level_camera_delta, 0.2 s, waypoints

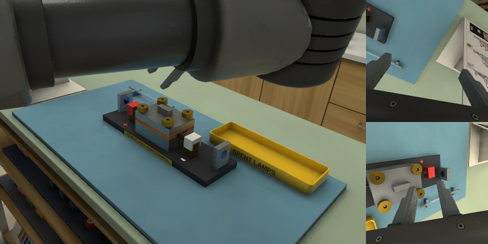R -30 238 633, -50 81 32, -66 -59 46, 32. L -259 160 808, 0 100 0, -87 0 49, 110. Camera 1258, 3 48 88, 100 -7 0

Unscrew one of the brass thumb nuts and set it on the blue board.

R501503517487504483500 L500500500500500500500
